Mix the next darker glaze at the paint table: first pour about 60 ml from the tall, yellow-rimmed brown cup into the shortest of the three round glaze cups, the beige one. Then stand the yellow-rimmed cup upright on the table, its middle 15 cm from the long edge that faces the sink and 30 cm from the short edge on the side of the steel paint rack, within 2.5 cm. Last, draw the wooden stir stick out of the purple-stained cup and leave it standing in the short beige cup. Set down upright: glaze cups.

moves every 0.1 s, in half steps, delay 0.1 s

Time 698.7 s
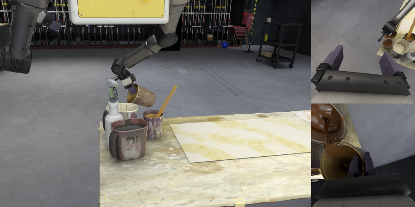C520 R474617622542588524485481597012e516529583 L380520598560550562552536422094e370547507

hold
hold
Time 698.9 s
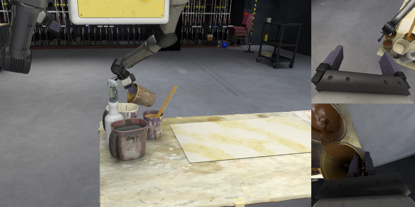C520 R474616622543587524485481597012e515529583 L380520598560550562552536422094e370547507

R502500499499500503500
R503502501496500508500
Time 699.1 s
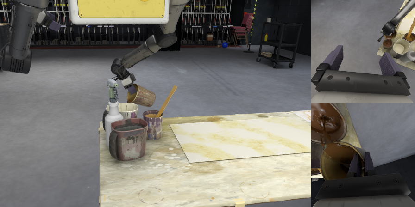C520 R474616622543587524485481597012e515529583 L380520598560550562552536422094e370547507

R505504503493500511500
R505506503492500513500
